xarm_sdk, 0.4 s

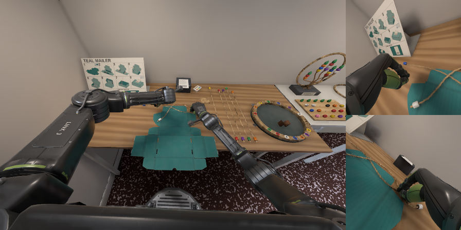R 644 -116 817, 51 15 -85, 82 23 53, 0, tips 15 47 123, 24 50 125, 6 52 125, -10 43 56, -22 42 51. L 619 125 893, 15 13 -98, -69 -70 -19, 0, tips 14 -39 124, 23 -48 125, 7 -50 125, -9 -41 63, -22 -39 57. Base. Head 2 50. Camera 101 2 1417, 64 2 -77, 4 -100 0
right.set_servo_cartesian([643.7, -116.0, 816.6, 148.1, -0.1, 106.0])
right.set_gripper_position(0)
right.move_thumb(14.7, 46.8, 122.7)
right.move_index(24.0, 49.7, 125.4)
right.move_middle(6.4, 52.5, 124.7)
right.move_ring(-10.1, 42.8, 56.3)
right.move_little(-22.1, 42.0, 51.0)
left.set_servo_cartesian([619.0, 124.8, 892.9, -168.8, -0.9, -44.6])
left.set_gripper_position(0)
left.move_thumb(14.2, -39.5, 124.3)
left.move_index(23.3, -47.6, 124.8)
left.move_middle(6.6, -49.9, 125.1)
left.move_ring(-9.5, -40.9, 62.7)
left.move_little(-21.7, -39.4, 57.0)
base.move(0.0, 0.0, 0.0)
head.move(2.0, 50.0)

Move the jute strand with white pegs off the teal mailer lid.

right.set_servo_cartesian([657.9, -114.6, 814.9, 148.2, -0.2, 107.6])
right.move_thumb(15.7, 52.7, 120.8)
right.move_index(21.9, 43.0, 123.1)
right.move_middle(6.2, 48.5, 122.4)
right.move_ring(-10.2, 42.8, 56.9)
right.move_little(-21.7, 42.1, 50.9)
left.set_servo_cartesian([606.2, 119.6, 886.2, -170.8, -0.9, -43.4])
left.set_gripper_position(163)
left.move_thumb(14.4, -25.8, 124.5)
left.move_index(25.4, -66.4, 126.4)
left.move_middle(7.7, -66.7, 126.1)
left.move_ring(-10.0, -40.9, 64.2)
left.move_little(-21.2, -39.4, 58.6)
base.move(-0.1, -0.1, 0.0)
